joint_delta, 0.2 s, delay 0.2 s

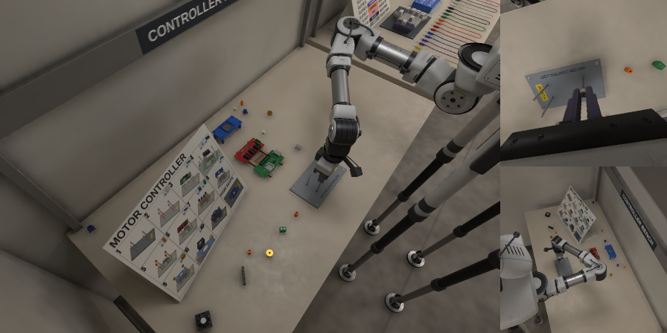R joints 5 94 -98 130 -92 81 -55, 432 318 104, 0 1 -100, 1 100 1, 11. Torso joints 682. Base. Camera 324 872 900, 33 -45 -83, -79 -62 2

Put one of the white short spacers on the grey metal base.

R499493485499485493501489
